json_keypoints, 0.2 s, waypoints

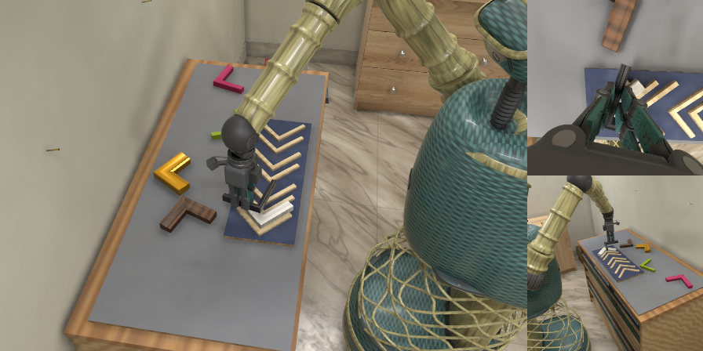R 617 207 97, 1 1 -100, -12 -99 -1, 13. Base. Camera 334 986 1102, 19 -64 -74, -96 -28 0
{"arm": {"points": [616.2, 205.7, 217.3, 619.2, 223.7, 97.6, 615.2, 190.9, 97.1]}, "base": [0.0, 0.0, 0.000]}

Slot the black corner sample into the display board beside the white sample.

{"arm": {"points": [612.5, 178.7, 217.2, 617.0, 189.1, 97.3, 608.7, 170.7, 97.1]}}
